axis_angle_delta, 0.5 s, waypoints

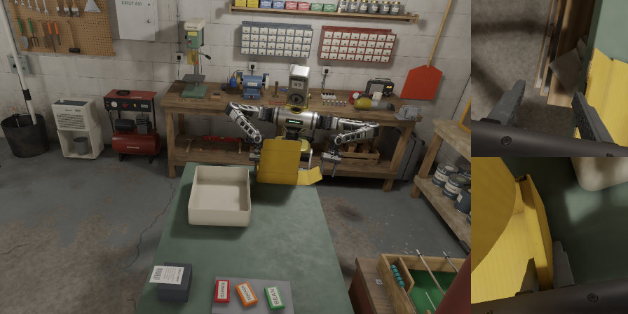R 527 -167 881, 45 7 -89, 16 -99 0, 9. L 443 245 908, 40 -7 -91, 17 -97 15, 61. Base. Camera 2134 28 1926, -85 -18 -50, -23 97 5

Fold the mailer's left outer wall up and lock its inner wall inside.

right position: 0.4 0.0 -1.8; rotation: 0.41 -0.90 -0.17 1.2; gripper: 0.7
left position: 0.7 -2.9 1.5; rotation: -0.99 -0.14 -0.05 11.0; gripper: 6.2
base: 0.0 0.0 0.0
